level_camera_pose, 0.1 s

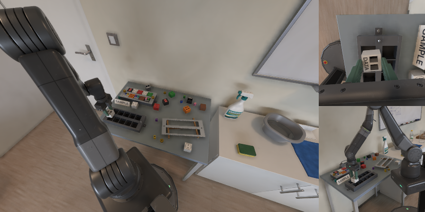R -345 637 488, 0 100 0, 23 0 97, 41. Base. Head -43 50. Camera 737, 0 76 64, 100 0 0
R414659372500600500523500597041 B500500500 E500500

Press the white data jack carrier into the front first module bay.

R413662370501600500530500595029
